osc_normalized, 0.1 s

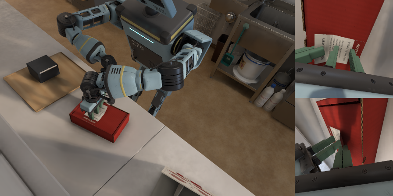R 510 89 84, 69 46 -56, -56 -17 -81, 0. L 565 109 78, 0 -1 -100, 96 28 0, 28. Base. Camera 906 600 890, -56 -36 -75, -66 74 13

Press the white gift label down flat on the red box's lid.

[0.000, 0.000, 0.000, -0.001, 0.001, 0.005, 1.00, 0.000, 0.000, 0.000, 0.000, 0.000, 0.000, 0.49, 0.000, 0.000, 0.000]
